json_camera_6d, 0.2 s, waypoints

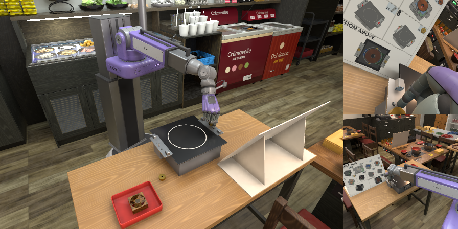R 189 39 967, -1 83 55, 13 55 -83, 16, tips 14 22 122, 15 72 123, 7 34 79, -8 29 73, -17 31 63. Base. Camera 668, 0 -84 -54
{"arm": {"position": [0.189, 0.039, 0.967], "rotation": [0.992, -0.058, 0.113, 0.126, 0.551, -0.825], "gripper": 0.016, "thumb": [0.014, 0.022, 0.122], "index": [0.015, 0.072, 0.123], "middle": [0.007, 0.034, 0.079], "ring": [-0.008, 0.029, 0.073], "little": [-0.017, 0.031, 0.063]}, "base": [0.000, 0.000, 0.000]}

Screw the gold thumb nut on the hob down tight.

{"arm": {"position": [0.188, 0.038, 0.966], "rotation": [0.801, -0.321, 0.505, 0.598, 0.434, -0.674], "gripper": 0.017, "thumb": [0.014, 0.022, 0.122], "index": [0.015, 0.073, 0.123], "middle": [0.007, 0.035, 0.083], "ring": [-0.009, 0.031, 0.078], "little": [-0.017, 0.032, 0.069]}, "base": [0.000, 0.000, 0.000]}
